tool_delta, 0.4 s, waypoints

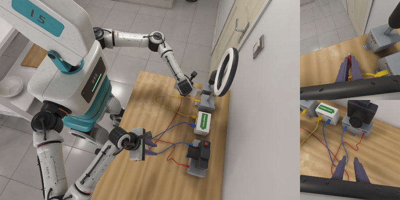R -1 826 157, 47 88 0, -1 0 -100, 28. L 214 937 549, 23 87 44, 89 0 -46, 11. Base. Camera 1827, -2 89 46, 100 2 0

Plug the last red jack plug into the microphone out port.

R500500500 L531500480500500500489 B500500500
